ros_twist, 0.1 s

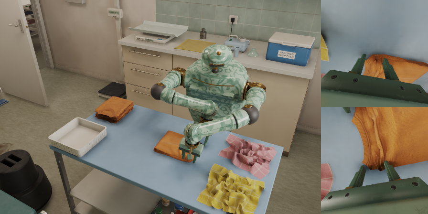R 451 39 22, 19 -13 -97, 2 -99 14, 54. L 605 41 23, -19 -15 -97, 7 -99 14, 48. Base. Camera 1623 435 1001, -75 -41 -52, -47 88 -2

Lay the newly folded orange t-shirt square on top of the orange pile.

right_twist: {linear: {x: 0.000, y: 0.000, z: 0.000}, angular: {x: 0.00, y: 0.00, z: 0.00}}
right_gripper: {position: 0.054}
left_twist: {linear: {x: 0.000, y: 0.000, z: -0.020}, angular: {x: 0.00, y: 0.00, z: 0.00}}
left_gripper: {position: 0.048}
cmd_vel: {linear: {x: 0.000, y: 0.000}, angular: {z: 0.00}}
